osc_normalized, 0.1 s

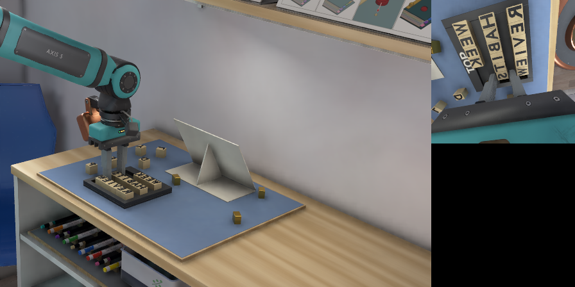R 585 -21 817, -1 -1 -100, -100 3 1, 29. Camera -392 -1174 1490, 70 61 -36, 68 -73 7

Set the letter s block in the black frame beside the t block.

[0.005, 0.000, 0.018, 0.000, 0.000, 0.000, 0.35]
